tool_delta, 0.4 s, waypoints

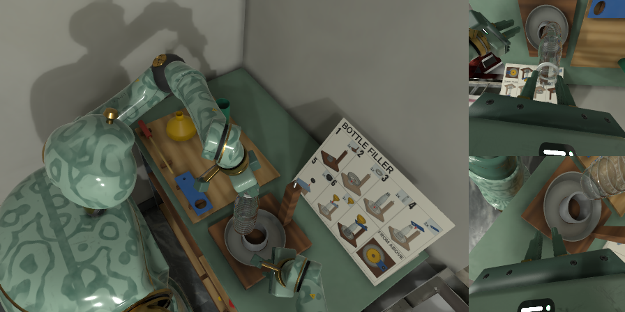R 114 929 308, -26 89 38, 10 -36 93, 20. L 55 701 432, 33 94 13, -34 -1 94, 35. Base. Camera 1845, 2 80 59, 100 -2 0

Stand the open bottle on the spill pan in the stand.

R500500500 L486481536497499487497 B500500500
